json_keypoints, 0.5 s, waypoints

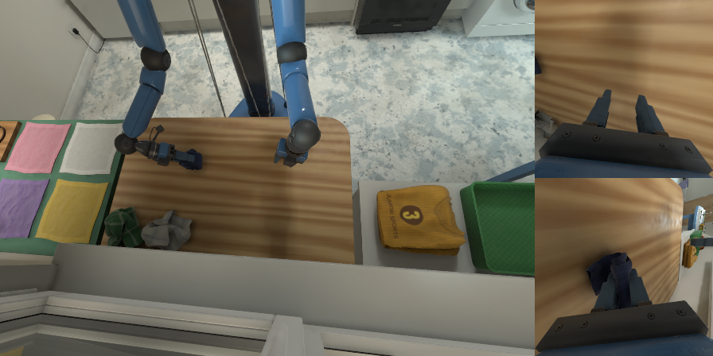R 471 -163 185, -3 75 -66, -2 66 75, 23. L 488 215 239, -5 -31 -95, 13 94 -31, 44. Base. Camera 812 276 1028, -31 -14 -94, -8 99 -12
{"right": {"points": [474.4, -253.4, 264.2, 471.5, -177.3, 169.1, 470.5, -149.2, 201.1]}, "left": {"points": [493.0, 252.6, 353.3, 491.7, 245.6, 229.3, 483.5, 185.2, 249.4]}, "base": [0.0, 0.0, 0.000]}

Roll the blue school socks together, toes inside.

{"right": {"points": [472.9, -211.1, 273.1, 470.7, -155.0, 164.9, 469.6, -121.5, 190.6]}, "base": [0.1, 0.2, 0.000]}
